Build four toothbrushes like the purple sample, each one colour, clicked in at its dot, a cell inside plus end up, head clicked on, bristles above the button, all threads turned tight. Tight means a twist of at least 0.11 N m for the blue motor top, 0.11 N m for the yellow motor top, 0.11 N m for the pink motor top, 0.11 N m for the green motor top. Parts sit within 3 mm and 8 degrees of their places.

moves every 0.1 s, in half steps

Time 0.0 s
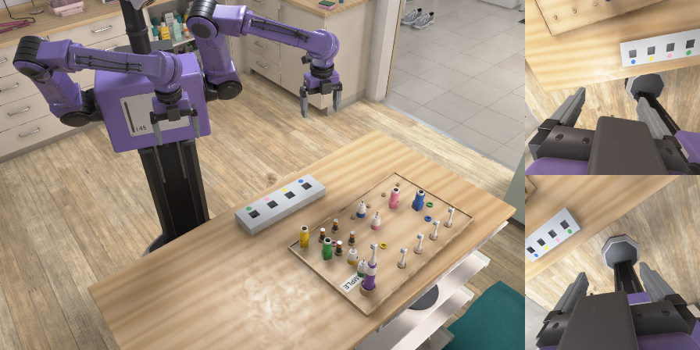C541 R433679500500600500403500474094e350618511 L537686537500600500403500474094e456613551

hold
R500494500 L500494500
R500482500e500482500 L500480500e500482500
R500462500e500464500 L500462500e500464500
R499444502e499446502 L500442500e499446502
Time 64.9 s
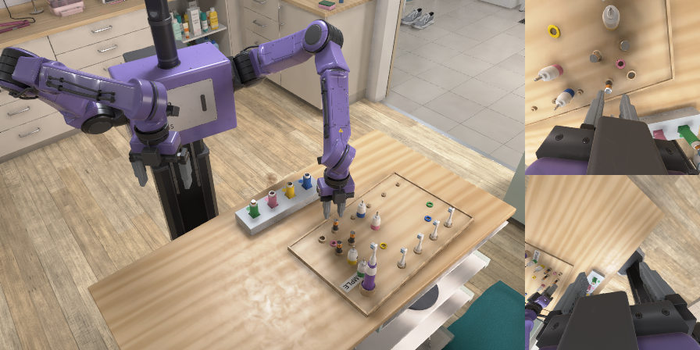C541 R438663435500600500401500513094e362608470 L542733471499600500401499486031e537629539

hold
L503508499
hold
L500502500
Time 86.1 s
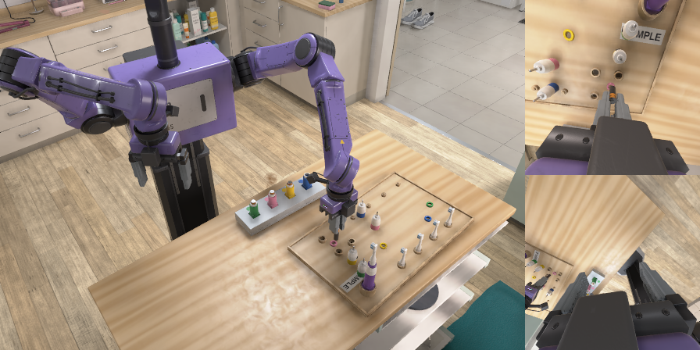C541 R438663435500600500401500513094e362608470 L541730458501600499420500440013e530632527

L462452638
L459454646502496501500
L458454647502496501500e496420622
L458456647
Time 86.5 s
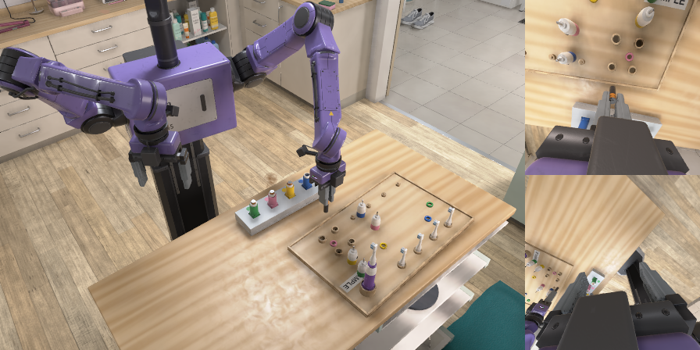C541 R438663435500600500401500513094e362608470 L536722479501600499421500438013e530617544

L458456647502496501500
L459458643503496502500
L466468614e481462605
L475480582503496502500
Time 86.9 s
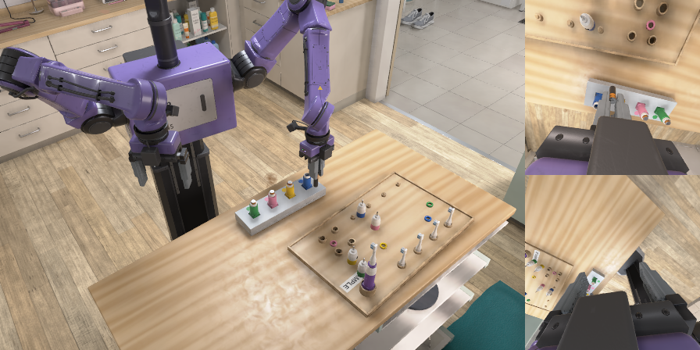C541 R438663435500600500401500513094e362608470 L530716500501600499422500437013e528608563

L485492552
L490498537
L491498532
L491498532
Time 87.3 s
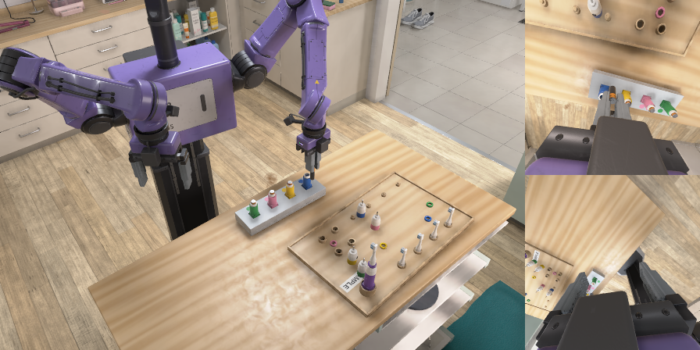C541 R438663435500600500401500513094e362608470 L529716506500600500423500436013e527607570

L486498536502500501500e477482516
L475500541506502506500e416448468
L484498535502500504500e343422415
L493504532498498499500e325426399
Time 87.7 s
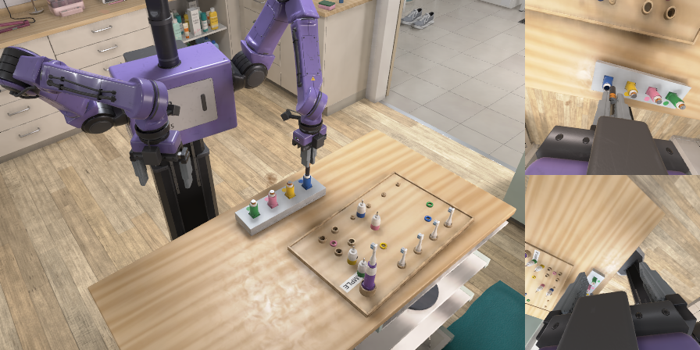C541 R438663435499600500401499513094e362608470 L526716512497600502423499437013e517600568

L501510532e359454419
L503518528
L503524524498498496500
hold
